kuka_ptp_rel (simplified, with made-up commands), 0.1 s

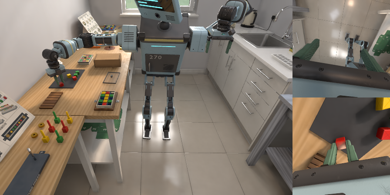R joints -33 87 60 70 -92 89 -77, 347 -732 38, -2 0 -100, -82 58 1, 24. L joints 30 129 26 122 -43 90 -140, 332 320 299, 0 0 -100, 0 -100 0, 110. Torso joints 394. Base. Camera 1331 -51 675, -80 -5 -60, -6 100 1

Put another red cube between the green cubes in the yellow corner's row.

R: PTP_REL {A1 0.41, A2 -0.06, A3 0.42, A4 0.08, A5 -0.33, A6 0.76, A7 0.01}
R: GRIP(22.4)
